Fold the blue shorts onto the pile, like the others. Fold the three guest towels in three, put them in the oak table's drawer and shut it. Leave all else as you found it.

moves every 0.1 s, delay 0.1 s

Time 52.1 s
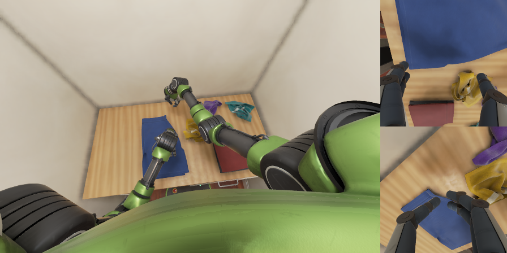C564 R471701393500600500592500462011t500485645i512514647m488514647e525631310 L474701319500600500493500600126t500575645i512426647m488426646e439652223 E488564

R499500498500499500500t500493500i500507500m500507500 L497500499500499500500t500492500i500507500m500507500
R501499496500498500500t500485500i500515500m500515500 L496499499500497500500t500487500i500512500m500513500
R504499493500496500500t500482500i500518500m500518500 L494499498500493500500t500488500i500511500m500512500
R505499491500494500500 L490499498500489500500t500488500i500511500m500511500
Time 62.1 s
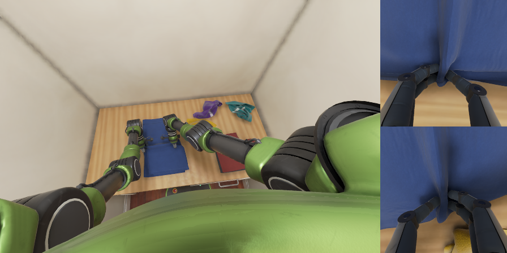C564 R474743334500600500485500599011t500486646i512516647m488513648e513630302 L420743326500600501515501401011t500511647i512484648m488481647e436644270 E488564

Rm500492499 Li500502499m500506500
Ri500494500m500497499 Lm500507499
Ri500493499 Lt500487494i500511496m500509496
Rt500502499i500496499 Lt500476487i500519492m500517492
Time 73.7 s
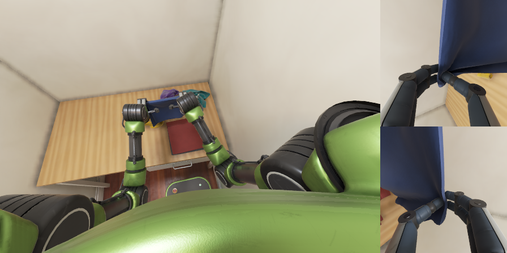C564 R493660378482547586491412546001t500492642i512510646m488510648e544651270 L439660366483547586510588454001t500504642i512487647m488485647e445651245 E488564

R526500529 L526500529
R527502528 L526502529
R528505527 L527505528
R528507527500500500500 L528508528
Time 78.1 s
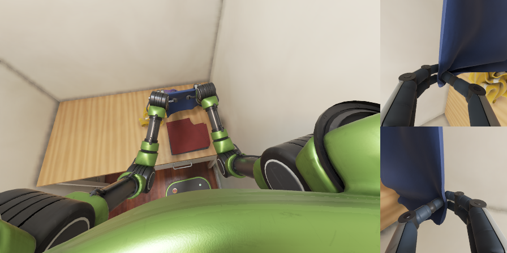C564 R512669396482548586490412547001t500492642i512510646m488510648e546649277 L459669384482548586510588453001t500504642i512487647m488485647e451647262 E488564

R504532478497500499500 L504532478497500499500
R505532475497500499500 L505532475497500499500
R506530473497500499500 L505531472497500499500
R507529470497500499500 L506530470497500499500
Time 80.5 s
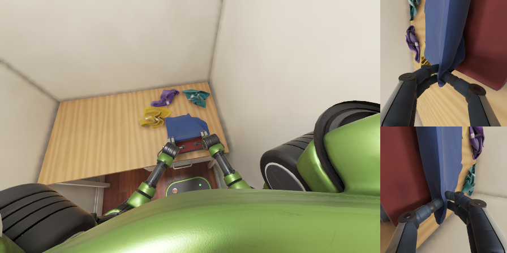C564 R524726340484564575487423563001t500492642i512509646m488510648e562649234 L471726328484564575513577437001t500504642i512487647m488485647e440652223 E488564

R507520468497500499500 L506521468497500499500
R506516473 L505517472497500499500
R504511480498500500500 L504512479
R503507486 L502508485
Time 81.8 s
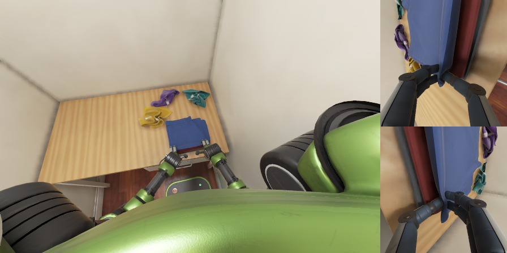C564 R527733329484567573486426565001t500492642i512509646m488510648e565647228 L473733317484567573514574435001t500504642i512487647m488485647e436651220 E488564

R502499492 L501500492
R502499492 L501500492
R502500493 L501500493
R501500496
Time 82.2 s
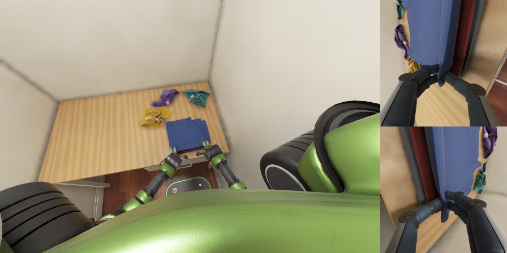C564 R527733327484567573486426565001t500492642i512510646m488510648e566647227 L473733315484567573514574435001t500504642i512487647m488485647e435651219 E488564

hold
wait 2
Rt500520489i500482491m500477488 Lt500481489i500521490m500520491
Rt500507497i500494496m500491494 Lt500495496i500510495m500510495
Rt500491502i500507500m500506498 Lt500513502i500496499m500497499
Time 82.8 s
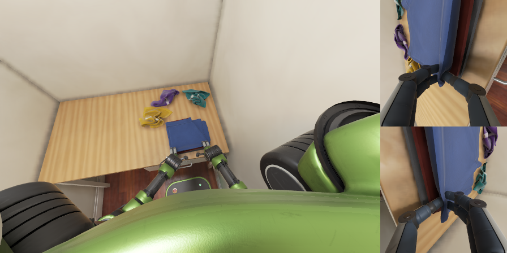C564 R527733327484567573486426565001t500491642i512510646m488510648e566647227 L473733315484567573514574435002t500505642i512487647m488485647e435651219 E488564

R500499499t500486503i500512501m500512499 Lt500518503i500491500m500493500
Rt500484503i500513501m500513499 Lt500519503i500489501m500491501
Rt500490502i500508501m500509500 Lt500512502i500493501m500493501
Rt500497500i500503500m500503500 L500499500t500504501i500498500m500497500
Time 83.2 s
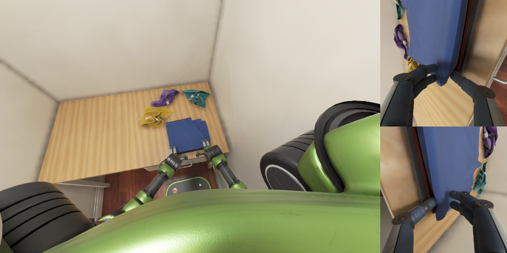C564 R527733327484567573486426565029t500476645i512522646m488522646e567647227 L473733315484567573514574435027t500522645i512478647m488478646e435651219 E488564

Rt500501500 Lm500499500
R500499499 L500500499m500501500
R500499498 L500499498
hold
R501499497 L501499497
Lt500499500
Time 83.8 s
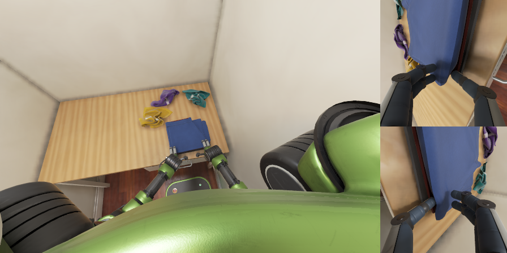C564 R527733327484567573486426565028t500477645i512522646m488522646e567646226 L473733314484567573514574434029t500524646i512478646m488478647e435651219 E488564

R501499498 L501499498t500499500
hold
R500499499 L500499499
hold
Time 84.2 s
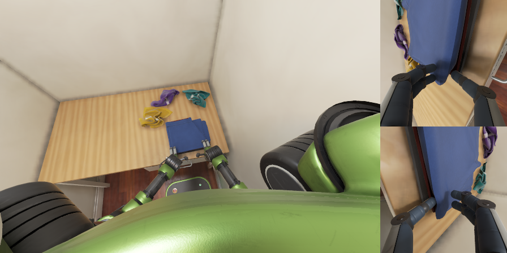C564 R527732326484567573486426565028t500477645i512522646m488522646e567646226 L473732314484567573514574435028t500523646i512478646m488478647e434651219 E488564

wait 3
R499500499 L499500500
hold
hold
R499500500
hold
hold
R500500497 L500499497
R501500495 L501499495
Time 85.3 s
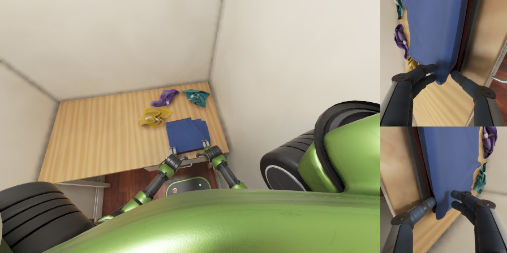C564 R527732326484567573486426565028t500477645i512522646m488522646e567646226 L473732314484567573514574435028t500523646i512478646m488478647e434650218 E488564

R502499490 L502498490
R503497486 L503497486
R504494481 L503495481
R504491479 L504492478
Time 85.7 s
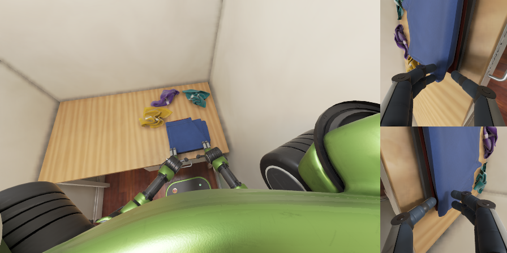C564 R528732322484567573486426566028t500477645i512522646m488522646e569645224 L474732310484567573514574435028t500523646i512478646m488478647e432650217 E488564

R505488479 L504489478
R504485480 L504485480
R504481482 L503480483
R503477485 L503477485
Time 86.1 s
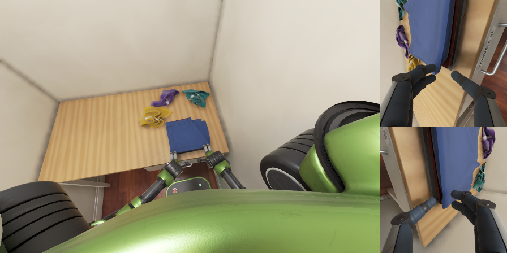C564 R529728316484567573486426565028t500477645i512522646m488522646e574642219 L475727304484567573514574435028t500523646i512478646m488478647e427649214 E488564

R502476488 L503476489
R502477492 L502478492
R501482495 L501483495
R501487497 L500488497
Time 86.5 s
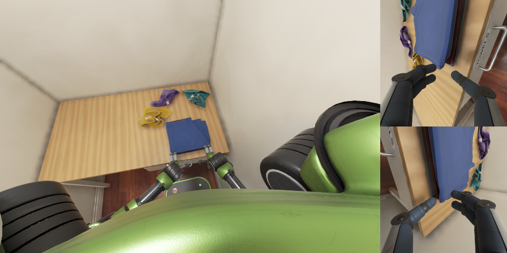C564 R530720313484567573486426565028t500477645i512522646m488522646e578639215 L476720301484567573514574435028t500523646i512478646m488478647e424647213 E488564

L500493499
hold
L500498500
hold
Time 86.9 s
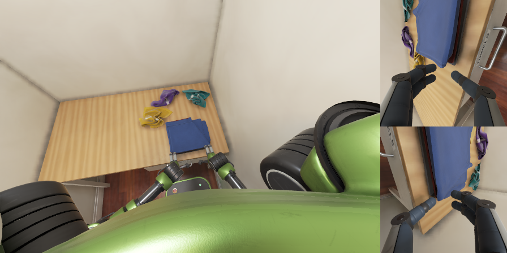C564 R530719313484567573486426565028t500477645i512522646m488522646e578639215 L476719301484567573514574435028t500523646i512478646m488478647e423647212 E488564

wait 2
R499499501500499499500t500496500i500504500m500504500 L499499501500499499500t500504500i500496500m500496500
R499497503500498497500 L497498503500498497500
R498495507499495495500 L494495507499495495500
R497492511498493493500 L490493512499492492500
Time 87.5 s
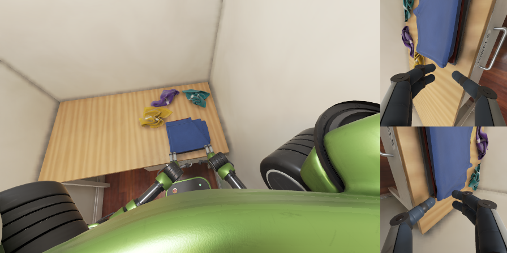C564 R530718313485567573484426565034t500474645i512525646m488525646e578639216 L475718301485567572516574435034t500526646i512475646m488475647e424647211 E488564

R496490515497489490500 L486490517498488489500
R495487518497487487500 L483487521498485486500
R494486521497485485500 L481485524497483484500
R494486522497484485500 L481485525497482483500
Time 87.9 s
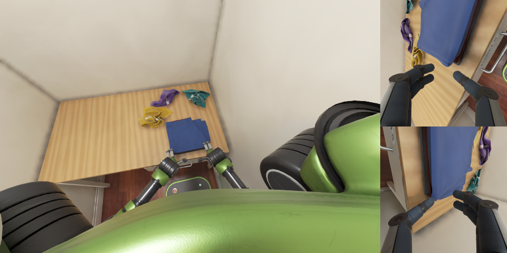C564 R529715318484571569469430565036t500473645i512526646m488526646e575642220 L471715306484571569533569436036t500527646i512474646m488474647e429647208 E488564

R494486522496484485500 L481486526497482483500
R493487522496484484500 L481487526497482483500
R493487522496484484500 L482488526497482483500
R492489522497484484500 L482488526498481483500
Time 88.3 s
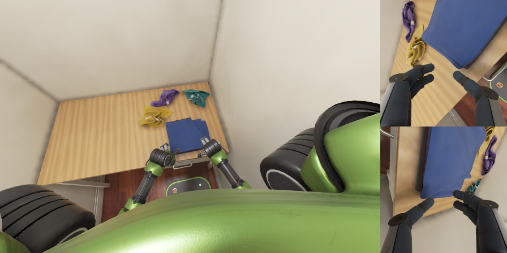C564 R527712324484575564449438560036t500473645i512526646m488526646e571645226 L466712313485576563554560441036t500527646i512474646m488474647e435648208 E488564

R493490521497484484500 L484489526498481483500
R493491521497484485500 L484491525497481484500
R493492520496484486500 L485492525497481485500
R492492520496483488500 L486493525496480486500
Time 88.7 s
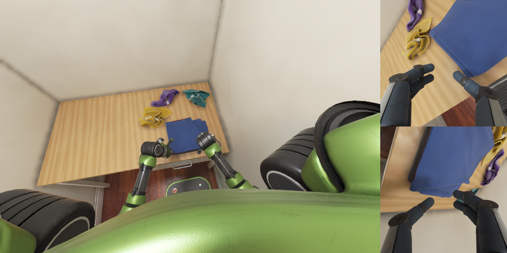C564 R524708331487581557428453550036t500473645i512526646m488526646e566649237 L460708322487581557577544455036t500527646i512474646m488474647e442650214 E488564

R492493520495482489500 L487494525496479488500
R492494520495481490500 L487494525496478489500
R492494519495481490500 L488494525496478489500
R491494518495481490500 L488494525495477489500
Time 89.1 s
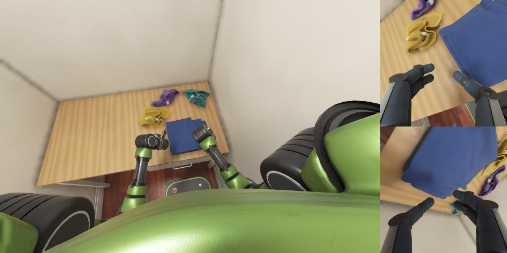C564 R522706337486585550414464537036t500473645i512526646m488526646e561651244 L456706330486585550591531473036t500527646i512474646m488474647e444652222 E488564

R491494518495481490500 L488494525495478489500
R491494518495481490500 L488494524495478489500
R490495518495481490500 L488494524496478489500
R490495518495481490500 L488495524496477489500
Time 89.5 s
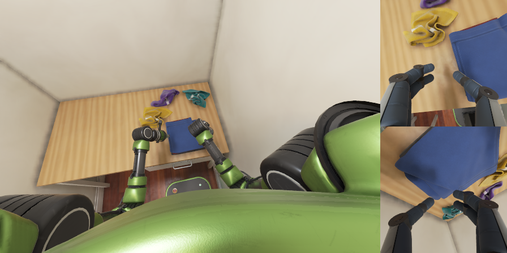C564 R519705343486589543406475521036t500473645i512526646m488526646e557652249 L453705337485589543598520492036t500527646i512474646m488474647e445652228 E488564

R489495518495481490500 L489495525496477489500
R489495518495481491500 L489496525495478490500
R488496518495481491500 L490495525496478490500
R488496518495481491500 L490496525496478489500
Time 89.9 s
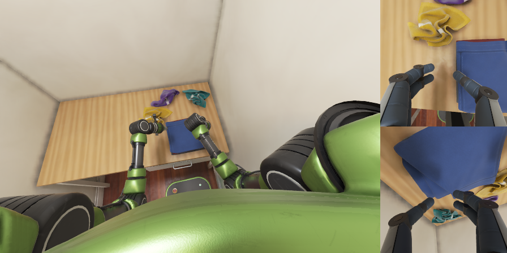C564 R516704348487593535401486502036t500473645i512526646m488526646e553652257 L449704345487593535598508516036t500527646i512474646m488474647e445652236 E488564

R487496518495481490500 L490496525496478489500
R487497517495481490500 L490497526495478489500
R486497518495481490500 L491497527495478489500
R485498519495481491500 L492498528495478490500
